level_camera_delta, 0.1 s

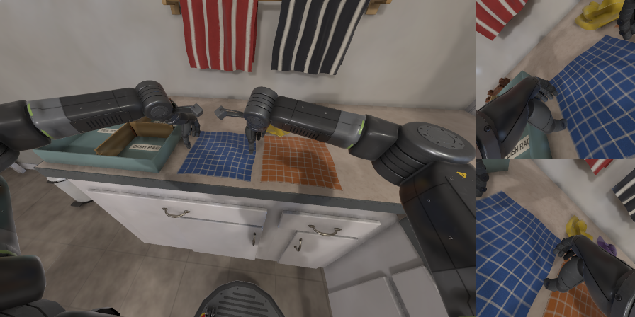R 47 370 457, 1 100 0, 8 0 100, 59, tips 15 10 125, 21 84 125, 4 85 126, -12 84 122, -27 86 109. L -174 367 482, 0 100 -1, -19 0 -98, 55, tips 15 -12 125, 21 -81 125, 4 -82 125, -12 -83 121, -27 -84 110. Base. Head 8 42. Camera 423, 0 70 72, 100 0 0

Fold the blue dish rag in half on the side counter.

R498524501500500500496t500504500i500497500m500498500r500500500l500498500 L500527506500500500501t500500500i500500500r500500500l500501500 B500500500
